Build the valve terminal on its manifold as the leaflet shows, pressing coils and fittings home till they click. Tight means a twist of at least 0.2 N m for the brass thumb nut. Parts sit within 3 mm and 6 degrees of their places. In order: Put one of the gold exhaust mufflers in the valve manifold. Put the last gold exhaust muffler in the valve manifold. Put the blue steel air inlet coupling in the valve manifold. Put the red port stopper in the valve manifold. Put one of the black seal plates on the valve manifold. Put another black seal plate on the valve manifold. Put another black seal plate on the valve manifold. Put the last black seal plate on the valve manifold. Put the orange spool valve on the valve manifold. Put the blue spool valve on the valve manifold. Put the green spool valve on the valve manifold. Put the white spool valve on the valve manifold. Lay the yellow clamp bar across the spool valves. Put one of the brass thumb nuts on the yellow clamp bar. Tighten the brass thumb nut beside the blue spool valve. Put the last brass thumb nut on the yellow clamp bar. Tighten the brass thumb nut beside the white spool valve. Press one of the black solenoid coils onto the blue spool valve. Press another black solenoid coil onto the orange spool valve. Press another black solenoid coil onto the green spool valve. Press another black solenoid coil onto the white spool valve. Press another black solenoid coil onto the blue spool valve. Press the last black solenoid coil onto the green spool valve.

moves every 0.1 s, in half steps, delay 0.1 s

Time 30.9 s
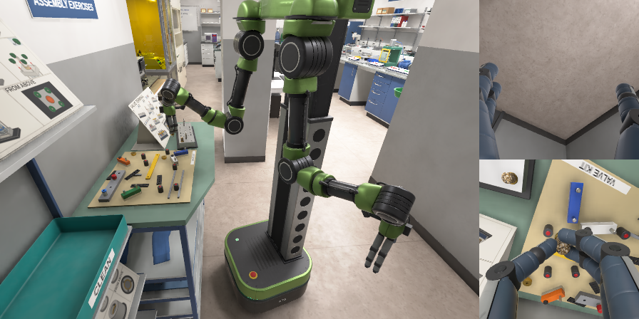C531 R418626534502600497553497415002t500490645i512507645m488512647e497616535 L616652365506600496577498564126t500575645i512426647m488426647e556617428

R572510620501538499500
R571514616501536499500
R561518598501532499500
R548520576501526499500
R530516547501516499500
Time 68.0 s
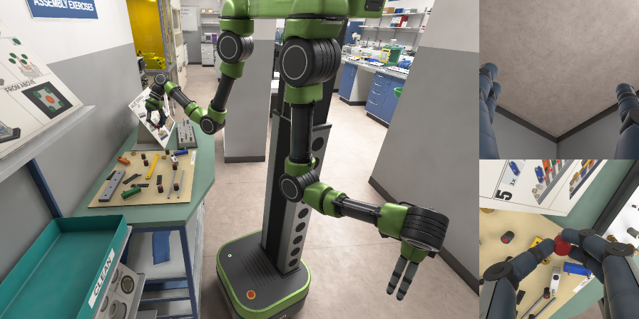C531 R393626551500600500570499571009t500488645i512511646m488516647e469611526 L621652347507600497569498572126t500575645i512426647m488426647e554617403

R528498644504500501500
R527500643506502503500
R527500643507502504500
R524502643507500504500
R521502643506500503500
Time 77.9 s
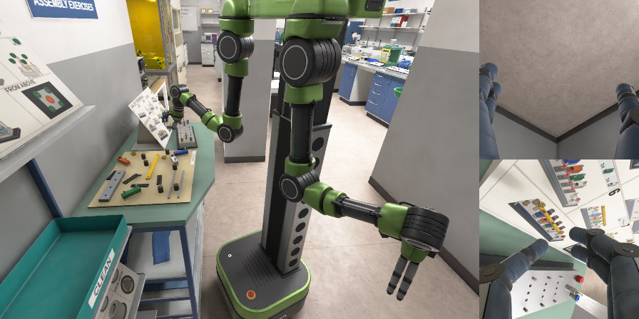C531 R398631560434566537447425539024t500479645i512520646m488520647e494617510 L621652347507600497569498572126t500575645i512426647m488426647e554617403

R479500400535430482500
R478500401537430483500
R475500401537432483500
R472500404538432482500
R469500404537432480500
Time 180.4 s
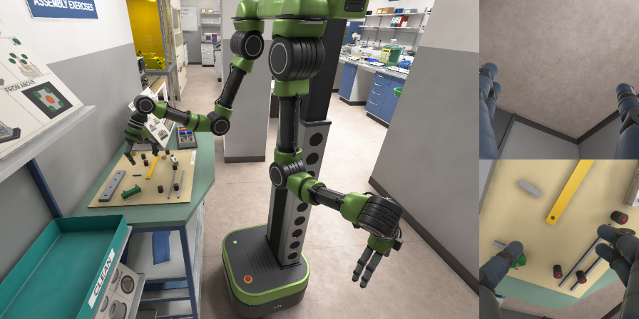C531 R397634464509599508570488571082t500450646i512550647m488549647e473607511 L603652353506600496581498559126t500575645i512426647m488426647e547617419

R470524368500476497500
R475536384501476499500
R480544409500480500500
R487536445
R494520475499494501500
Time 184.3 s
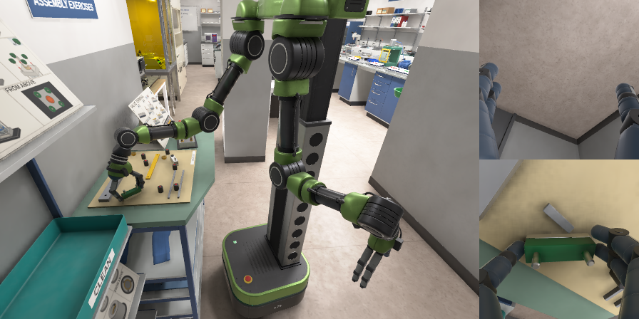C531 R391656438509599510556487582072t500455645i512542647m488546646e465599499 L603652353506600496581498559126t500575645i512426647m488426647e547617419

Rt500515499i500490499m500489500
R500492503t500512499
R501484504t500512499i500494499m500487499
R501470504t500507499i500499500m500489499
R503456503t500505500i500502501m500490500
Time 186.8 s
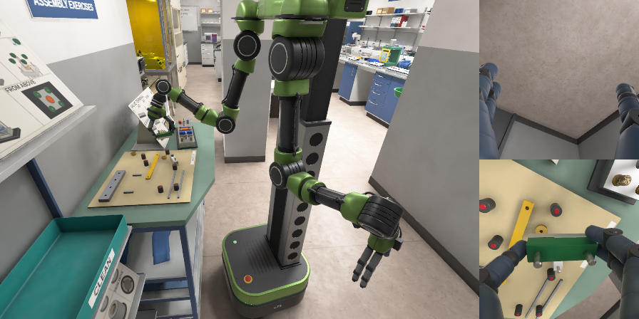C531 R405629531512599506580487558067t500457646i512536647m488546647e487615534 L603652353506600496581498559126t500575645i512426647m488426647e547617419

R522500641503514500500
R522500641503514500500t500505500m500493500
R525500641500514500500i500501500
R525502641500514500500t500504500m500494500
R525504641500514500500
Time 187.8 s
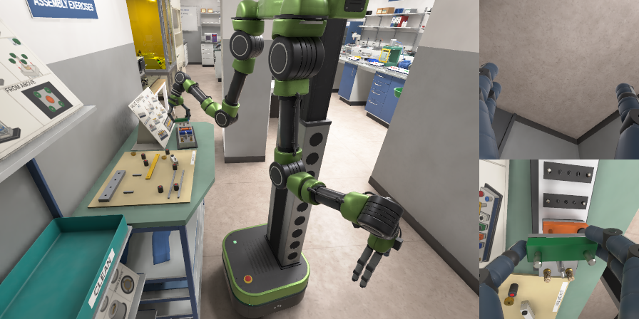C531 R414632590513599503590487541066t500458645i512536646m488546647e486613550 L603652353506600496581498559126t500575645i512426647m488426647e547617419

R510566547t500505500m500493500
R506560520t500504500i500501501
R503540506501500501500m500494499
R503520500i500501500
hold
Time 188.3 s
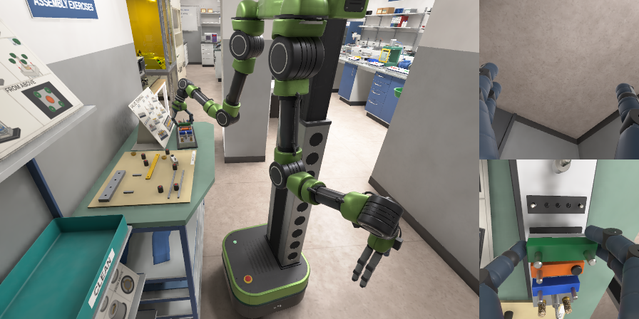C531 R415643595514599503591486539067t500457646i512537647m488547646e488613550 L603652353506600496581498559126t500575645i512426647m488426647e547617419

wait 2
Rm500494500
Rt500504500i500501500
R501498499
R500498497
hold
Rt500505500i500499500m500492500
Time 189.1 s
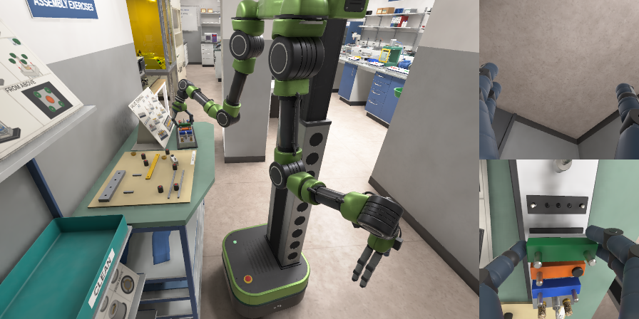C531 R415644595513599503591486539067t500457646i512537647m488547646e488613550 L603652353506600496581498559126t500575645i512426647m488426647e547617419

Rm500491500
Rm500492500
Rm500493500
hold
R503504500503500503500
R501508499504498504500
R503510497504498504500
R503510497m500494500
R503510500
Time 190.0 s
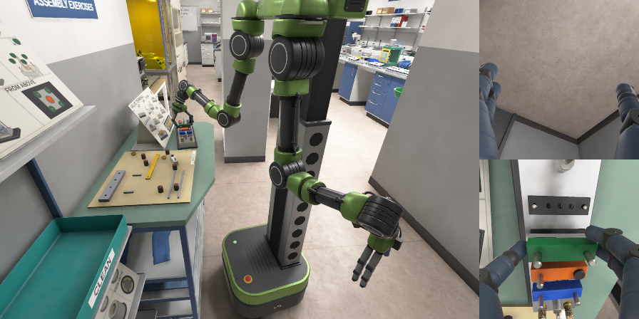C531 R415645595512599506591487539067t500457646i512537647m488546646e490614549 L603652353506600496581498559126t500575645i512426647m488426647e547617419

R501510501
R501510501
R503512500
hold
Rt500504500i500501500
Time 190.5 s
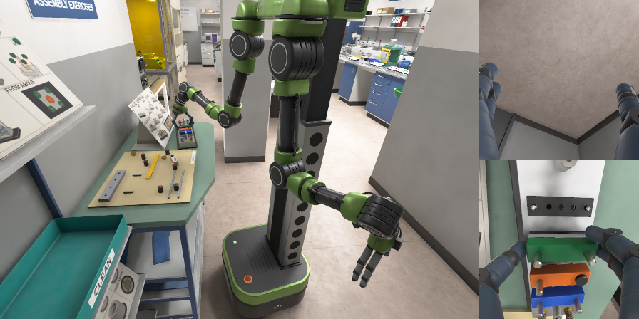C531 R415648595511599506591487539067t500458646i512537647m488547646e491614548 L603652353506600496581498559126t500575645i512426647m488426647e547617419

hold
hold
Rt500502500m500497500
Rt500501500i500499500m500500501
Rt500499500i500501500m500502500
Rt500497500i500503500m500503500
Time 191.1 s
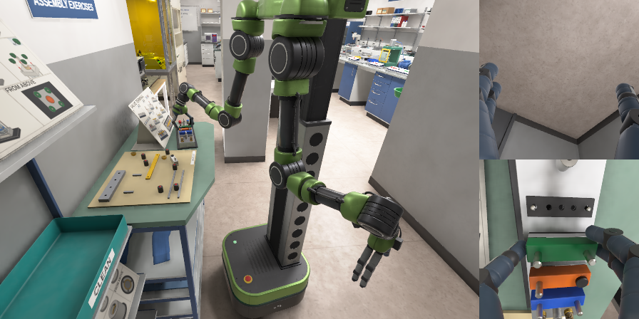C531 R415648595511599506591487539069t500457646i512537647m488548647e491614548 L603652353506600496581498559126t500575645i512426647m488426647e547617419

Rt500496500i500505500m500504500
R501500501t500493500i500511500m500506500
Rt500495500i500510500m500502500
Rm500498500
hold
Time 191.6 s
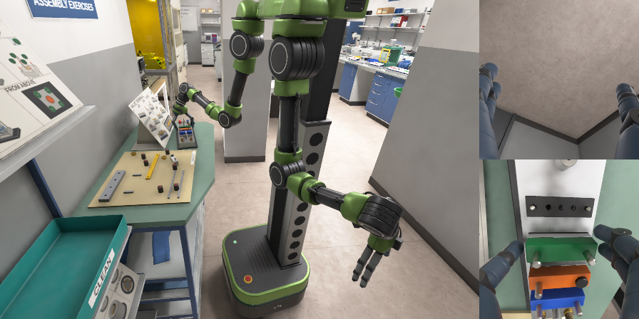C531 R415648595511599506591487539083t500450646i512548647m488551647e491614548 L603652353506600496581498559126t500575645i512426647m488426647e547617419

Rm500498500
R500494500
R501486499
R501472499
R503458500
R501444501
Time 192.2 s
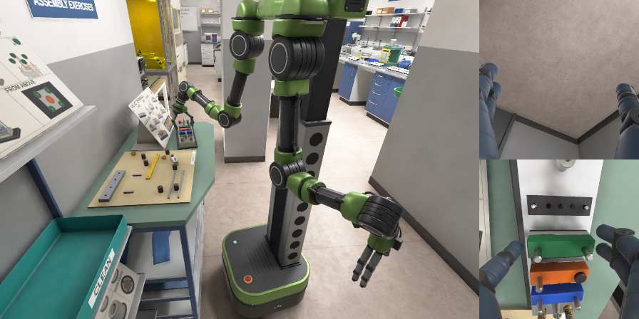C531 R415644595511599506591487539082t500450646i512549647m488550647e490614549 L603652353506600496581498559126t500575645i512426647m488426647e547617419

R501432501
R500440500
R500460500
hold
R503494500
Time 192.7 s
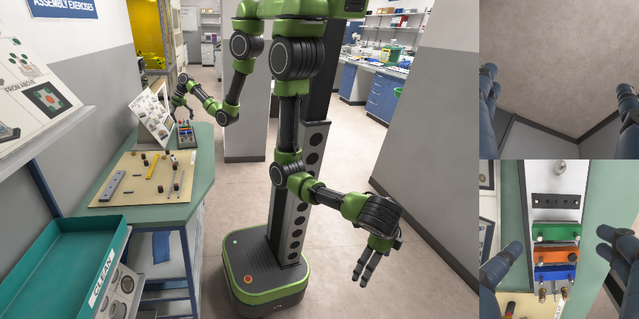C531 R415634595511599506591487539082t500450646i512549647m488550647e487613551 L603652353506600496581498559126t500575645i512426647m488426647e547617419

hold
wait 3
L500498500
Re503494497 L500492500e500492500
Re504488496 L503486500e500486500
Re507480496 L503480500e500478500
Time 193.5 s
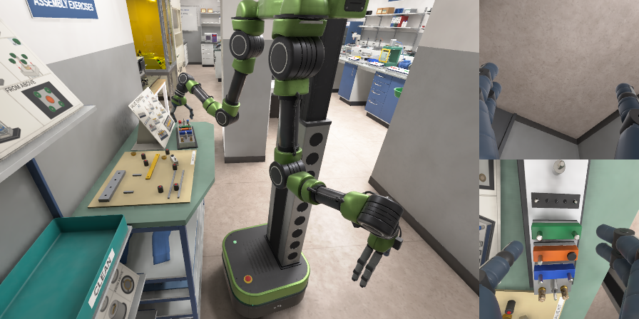C531 R415634595511599506591487539082t500450646i512549647m488550647e487612551 L603651353506600496581498559126t500575645i512426647m488426647e547616419

R501502501e510476493 L503476500e500472500
Re510472493 L501468501e500468500
Re511466492 L501464501e500462500
Re513462490 L501458501e500458500
Re513458490 L501454499e500452500
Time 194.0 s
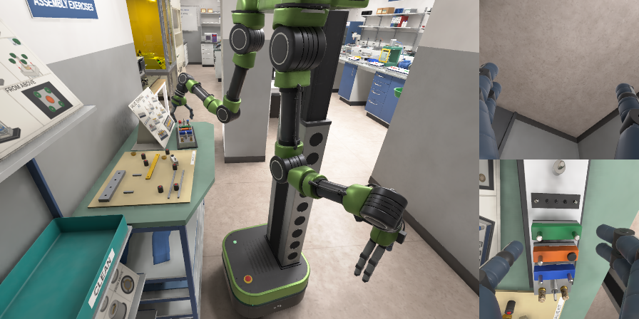C531 R415634595511599506591487539082t500450646i512549647m488550647e489606550 L603644353506600496581498559126t500575645i512426647m488426647e547609419

R501500499e513454490 L501450499e500450500
Re513452490 L501448499e500448500
Re513450490 L501446501e500446500
Re511450492 L501444501e500446500
Re510450493 L501444501e500446500
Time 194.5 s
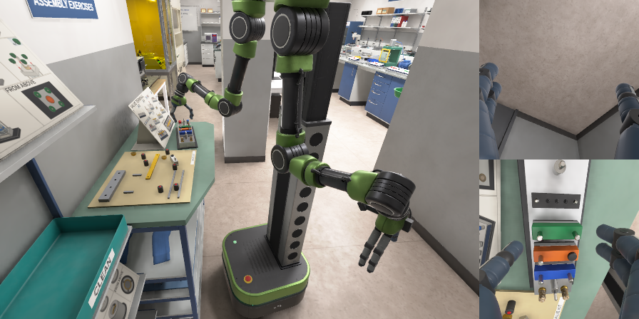C531 R415634595512599506591487539082t500450646i512549647m488550647e491596548 L603633353506600496581498559126t500575645i512426647m488426647e547598419

Re510450493 L501444501e500446500
Re508448494 L503444500e500446500
Re507448496 L503446500e500446500
Re507448496 L501450499e500446500
Re504450496 L500454500e499448501
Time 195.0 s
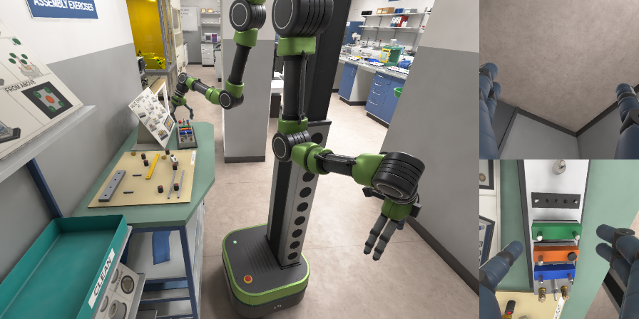C531 R415634595512599506591487539082t500450646i512549647m488550647e493585547 L603622353506600496581498559126t500575645i512426647m488426647e547587419

Re503454497 L500458500e499454501
R503498500e503460497 L501462501e500460500
Re501468499 L503468500e500468500
Re501474499 L503474500e500474500
L503480500e500480500
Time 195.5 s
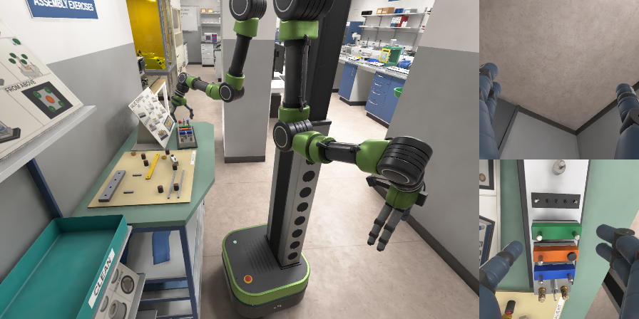C531 R415634595511599506591487539082t500450646i512549647m488550647e493577546 L603614353506600496581498559126t500575645i512426647m488426647e547579419

L501486501e500486500
hold
hold
hold
R501496496500496500500i500499500
R503486475499484501500t500502500i500498500m500498500 L501498499
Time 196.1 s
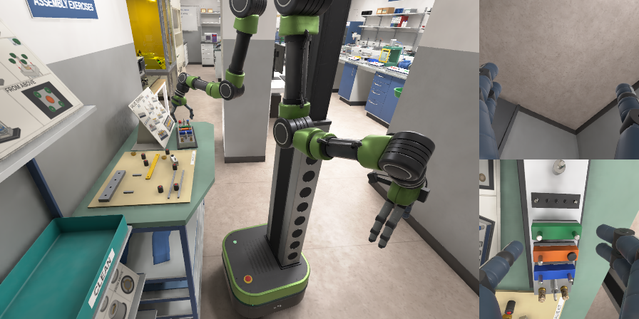C531 R415634595511599506591487540082t500450646i512549647m488550647e493575546 L603613353506600496581498559126t500575645i512426647m488426647e547577420

R504478448499466501500t500506500i500495500m500495500
R504476417497450503500t500501500i500498500m500499500
R507480394497436503500t500499500i500501500
R507484377496428504500
R509490367496422504500
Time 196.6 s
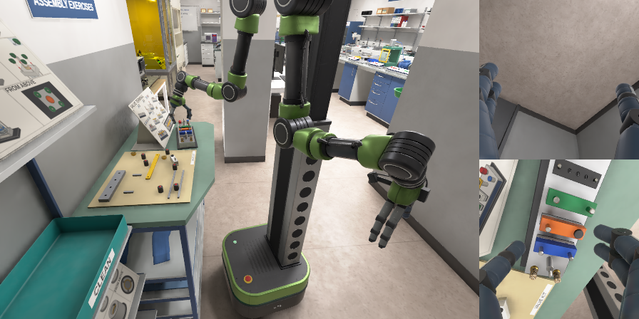C531 R416630578507599508571489569079t500451646i512547647m488548647e498576541 L603612353506600496581498559126t500575645i512426647m488426647e547577419

R507494360494420503500
R509498359493420501500i500501500
R509502359493418501500
R509504359493418501500
R509508359493418499500
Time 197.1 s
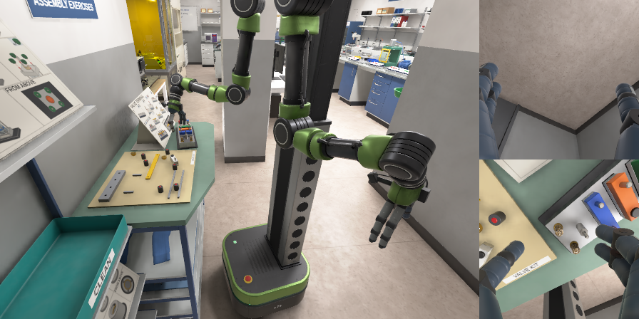C531 R417630548501600507521493597080t500451646i512548647m488548647e503577535 L603612353506600496581498559126t500575645i512426647m488426647e547577419

R507512360493418499500
R506516361493418499500
R506522361492420497500
R507532368493422496500
R506542381493426496500
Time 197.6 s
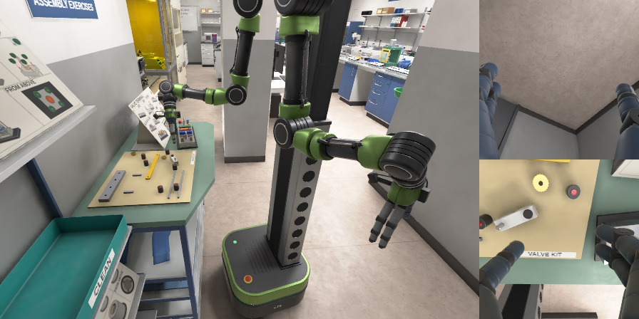C531 R418634519499600503463497593080t500451646i512548647m488548647e498577533 L603612353506600496581498559126t500575645i512426647m488426647e547577419

R504554408494434497500
R503558435494444497500
R503544463496464499500
R501524484
hold
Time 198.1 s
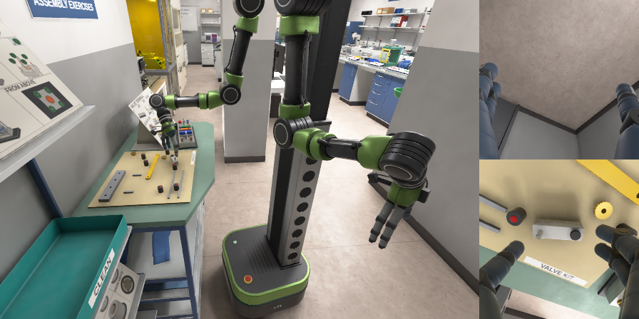C531 R419644505500600500433500574080t500451646i512548647m488548647e491575530 L603612353506600496581498559126t500575645i512426647m488426647e547577419

hold
hold
hold
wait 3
R501498504500498500500
hold
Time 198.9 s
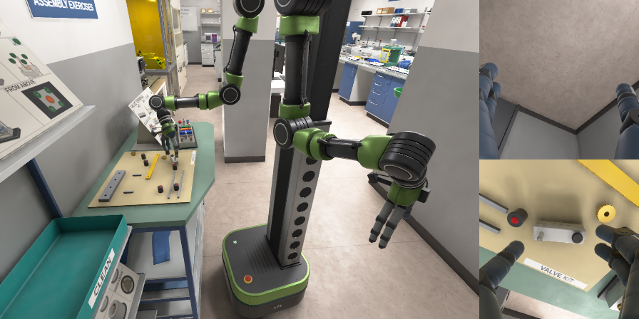C531 R419644505500600500433500574080t500451646i512548647m488548647e491575530 L603612353506600496581498559126t500575645i512426647m488426647e547577419

hold
R501500501
hold
hold
R503502500507504504500t500496500i500503500m500503500
R504504499513508510500
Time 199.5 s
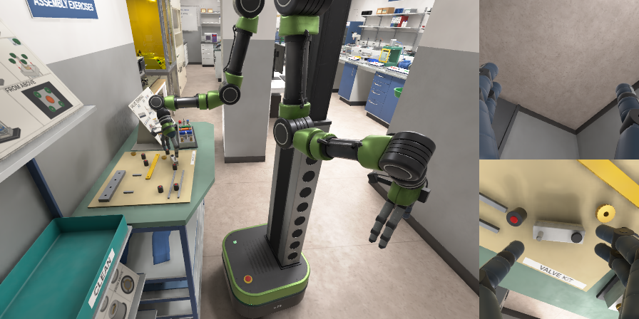C531 R419644505500600501432499574081t500450646i512549647m488549647e491575530 L603612353506600496581498559126t500575645i512426647m488426647e547577419

R506506500517512511500
R506510500518512513500
R506526500
R503540500
R501546501503502503500
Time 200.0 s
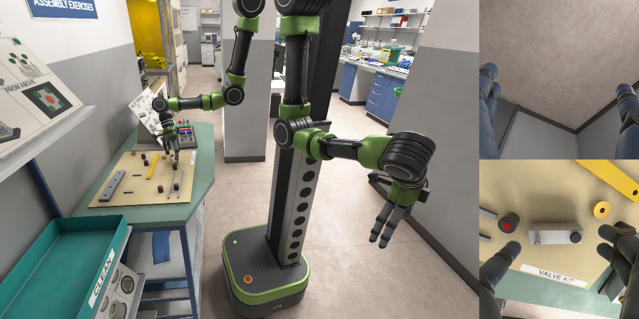C531 R419648505493599512438487577087t500447646i512551647m488551647e495576530 L603612353506600496581498559126t500575645i512426647m488426647e547577419

R501540501
R501532501
R501524501
R501516501
R501510501
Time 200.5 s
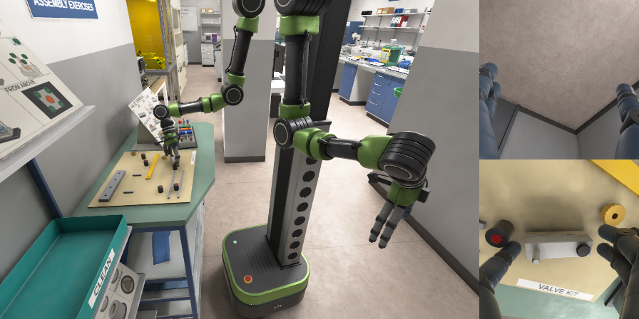C531 R419655505493599512438486577087t500447646i512551647m488551647e494576529 L603612353506600496581498559126t500575645i512426647m488426647e547577419

R500506503
hold
hold
hold
Rt500503500i500496500m500496500
R503500500t500511500i500495500m500490500
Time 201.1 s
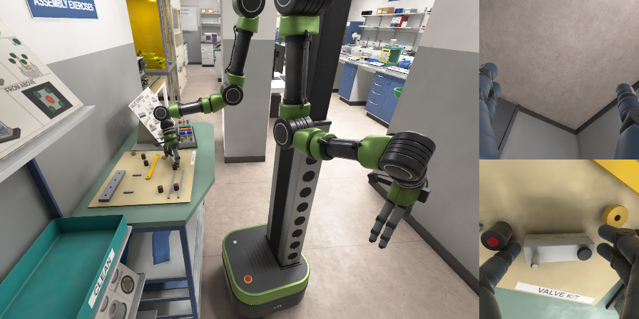C531 R419656505493599512438486577087t500447646i512551647m488551647e494576529 L603612353506600496581498559126t500575645i512426647m488426647e547577419

Ri500495500m500495500
Rt500504500i500495500m500495500
R501500501t500498500i500495500m500501500
Rt500501500i500499500m500499500
Rt500507499i500497500m500495500
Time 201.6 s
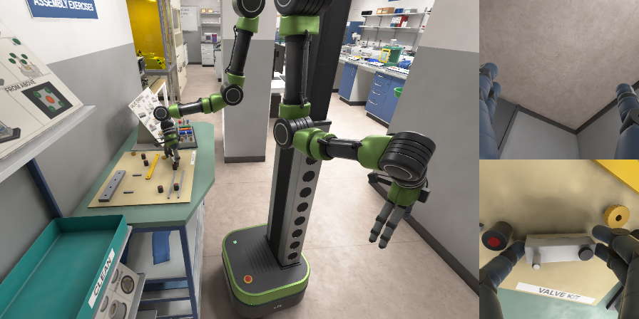C531 R419656505493599512438486577073t500454646i512544647m488546647e494576529 L603612353506600496581498559126t500575645i512426647m488426647e547577419

Rt500512499i500494500m500491500
R501492501t500514498i500491499m500489499
R501484501m500488499
R503472503t500513499i500493500m500484499
R501460501t500509499i500498500m500486499
R500436503500502500500t500506500i500501501m500488500
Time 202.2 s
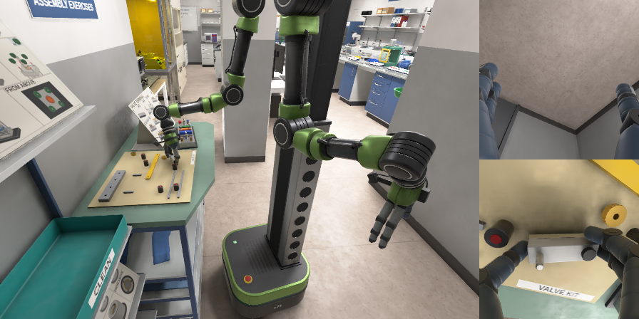C531 R419653505493599512438486577064t500459645i512534646m488547647e495576530 L603612353506600496581498559126t500575645i512426647m488426647e547577419

R500416506500506500500t500504500i500504500m500490500
R500412525500520500500t500503500i500504500m500491500
R500418548499536499500t500503500i500504500m500492500
R497434582499552499500t500503500i500503500
R494446607500560500500t500504500i500501500m500492500
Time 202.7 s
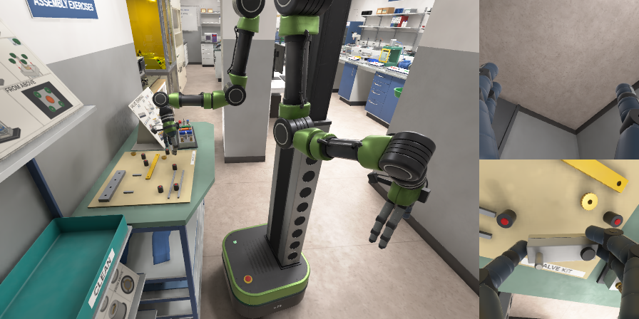C531 R419637510494599513449486585068t500458645i512538646m488547647e498577531 L603612353506600496581498559126t500575645i512426647m488426647e547577419

R494462627501566499500t500506499i500499500m500489499
R491470636501570499500t500509499i500497500m500487499
R491478641501572499500i500496500
R491484641501572501500i500498500m500489500
R491488641501570501500t500507500i500501500m500491500
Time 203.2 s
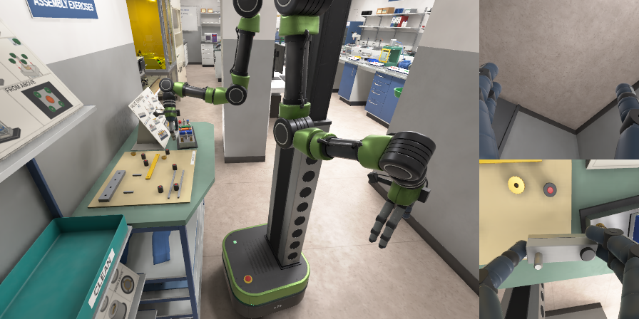C531 R417630536502599513495487599066t500458645i512536646m488546647e500577535 L603612353506600496581498559126t500575645i512426647m488426647e547577419

R491490641501570501500t500505500i500502500m500492500
R491494644503570500500t500504500i500503500m500492500
R491496644501570499500t500503500m500493500
R491500644501572499500t500504500m500492500
R491500644503572500500t500506499i500499500m500489499
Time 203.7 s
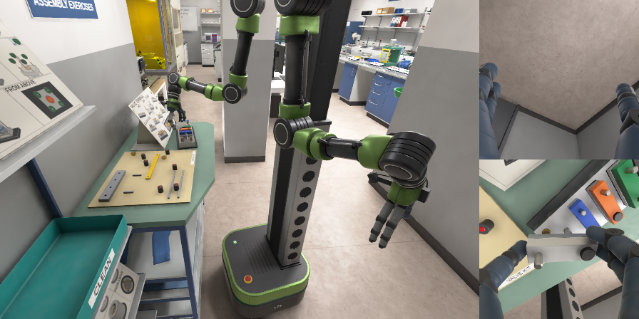C531 R415629566508599510545487589068t500457646i512538646m488547647e496576540 L603612353506600496581498559126t500575645i512426647m488426647e547577419

R493504643503572500500t500508499i500497500m500488499
R493506640501570501500t500509499m500488499
R493510634501566501500m500490500
R493516620503560500500t500507500i500501500m500491500
R496536592503546500500t500505500i500502500m500492500
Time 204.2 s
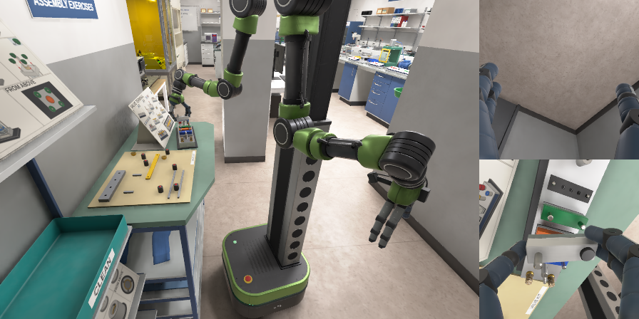C531 R413630595513599505582487555066t500458645i512536646m488546647e488573551 L603612353506600496581498559126t500575645i512426647m488426647e547577419

R496556561503532500500t500504500i500503500m500492500
R500564531501518501500t500503500m500493500
R500558514t500504500i500501500m500492500
R503540503t500506499i500499500m500489499
Rt500509499i500497500m500488499
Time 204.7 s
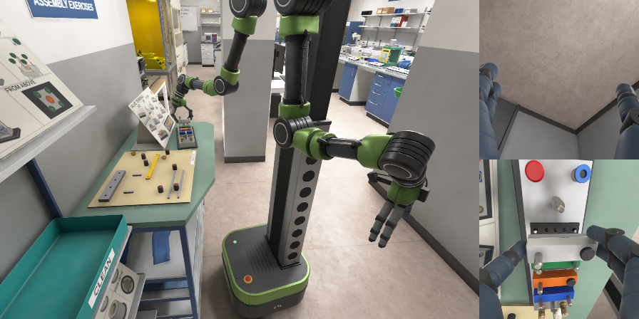C531 R413641605514599503591486539068t500457646i512538646m488546647e486571555 L603612353506600496581498559126t500575645i512426647m488426647e547577419

Rm500488499
R501500499m500490500
Rt500506500i500501500m500491500
Rt500505500i500502500m500492500
Rt500504500i500503500m500493500
Rt500504500
